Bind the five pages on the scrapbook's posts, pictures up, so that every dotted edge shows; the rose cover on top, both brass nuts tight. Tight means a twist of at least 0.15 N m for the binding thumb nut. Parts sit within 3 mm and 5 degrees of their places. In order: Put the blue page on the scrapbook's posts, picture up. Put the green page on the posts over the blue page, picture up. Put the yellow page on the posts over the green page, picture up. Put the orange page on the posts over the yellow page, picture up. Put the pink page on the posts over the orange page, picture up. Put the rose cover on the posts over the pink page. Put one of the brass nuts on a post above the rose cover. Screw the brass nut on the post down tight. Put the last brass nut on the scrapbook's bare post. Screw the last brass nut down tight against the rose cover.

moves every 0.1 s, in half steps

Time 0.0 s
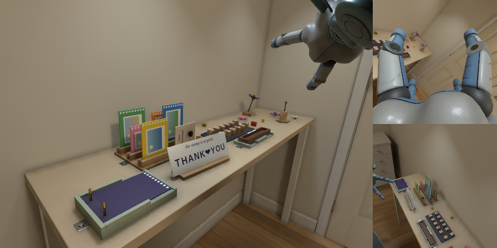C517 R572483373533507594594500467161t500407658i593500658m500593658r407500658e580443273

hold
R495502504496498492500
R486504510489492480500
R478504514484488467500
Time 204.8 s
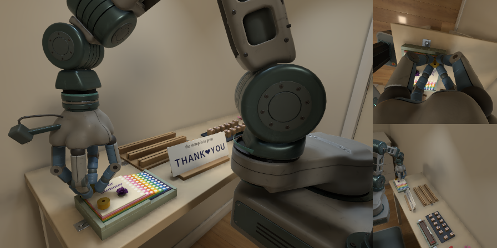C517 R450557341500600500481500598017t500482657i517500658m500518657r482500658e507448333

Ri478502488m500483491r520502489
Ri479502488r519502489
Ri479502489m500483491r519502490
Ri479502488r519502489
Rt500506497i489501495m500491496r510501495
Rt500501500i500500501m500501500r500500501
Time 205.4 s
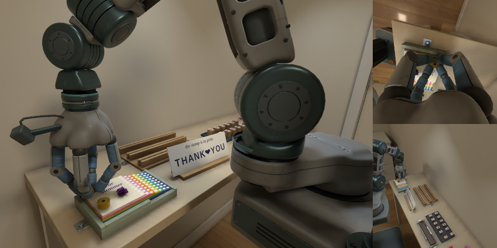C517 R450557341500600499475500597017t500482657i517500658m500518657r482500658e507448334

Rt500498500i502500500m500502500r498500500
Rt500496500i504500500m500504500r496500500
Rt500491500i511500499m500509500r491500499
Rt500490500i510500499m500509500r491500499
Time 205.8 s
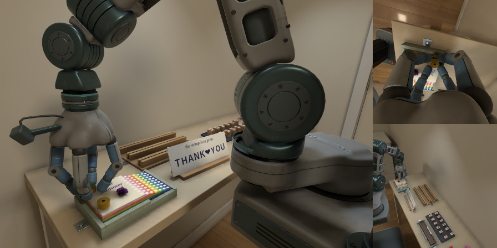C517 R450557341500600499476500597030t500476657i524500658m500525658r476500658e507448334

Rt500494500i506500499m500505500r495500499
hold
R500494500t500501500
R500482500
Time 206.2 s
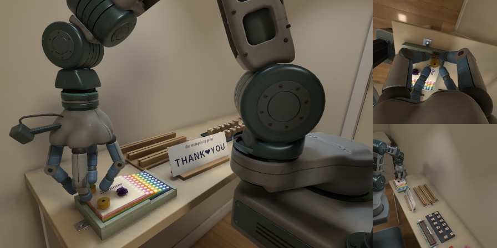C517 R450556340500600499476500597037t500472657i528500658m500528658r472500657e507447334

R502468499500498500500
R505458497500494500500
R508454492500488500500t500488500i512500500m500512500r488500500
R514454487500480500500t500477500i524500500m500524500r476500500
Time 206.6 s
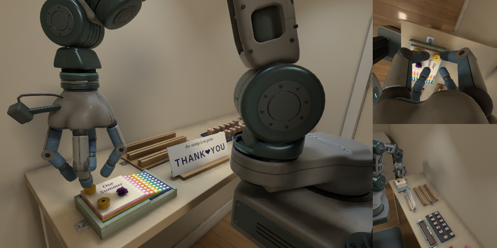C517 R451547339499600499469500595047t500467658i533500658m500533658r467500657e512445333

R519456482500474500500t500473501i534500500m500534500r466500500
R524458479500468500500t500465500i538500499m500538499r462500500
R525460477501466498500t500460500i536500500m500536500r465500501
R525460476501466498500t500467500i530500501m500530501r469500501
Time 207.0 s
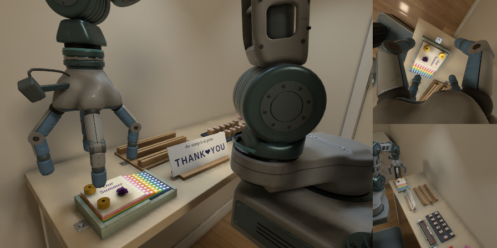C517 R456538335499600500448500585135t500422659i575500658m500575658r425500659e521443331

R525460476500466500500i519500500m500519500
R526460478500466500500t500490499i514500499m500514499r486500499
R525460477500466500500
R522462479501468498500t500497499m500504499r496500499
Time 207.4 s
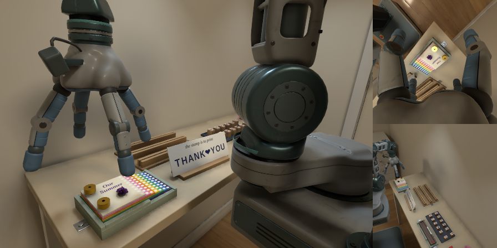C517 R461531330499600500430499571161t500407658i592500658m500592658r408500658e530443330

R520468480501474498500
R516474486500478500500
R511482490500486500500
hold
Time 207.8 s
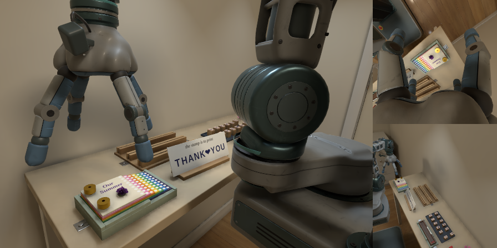C517 R464525327499600500419499559161t500406657i594500658m500593658r407500658e535443330

hold
R499500502498500499500
hold
R500500500500500500500
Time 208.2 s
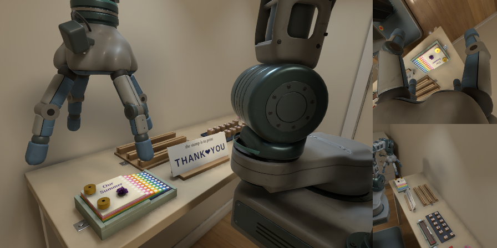C517 R465525327499600499419500559161t500406657i594500658m500593657r407500658e535443330

hold
hold
hold
hold
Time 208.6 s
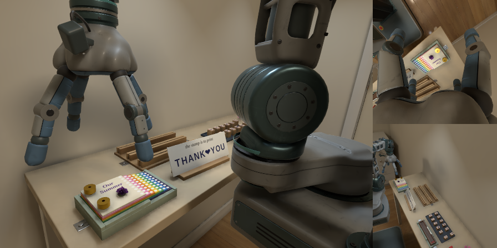C517 R464525327499600500419500559161t500406657i594500658m500593657r407500658e535443330

hold
hold
hold
hold
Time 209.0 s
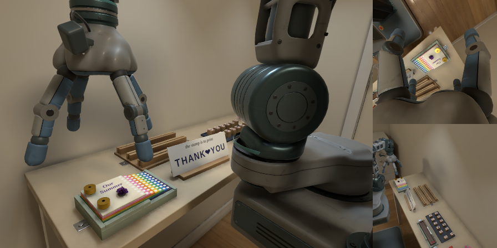C517 R464525327499600500419500559161t500406657i594500658m500593657r407500658e535443330

done
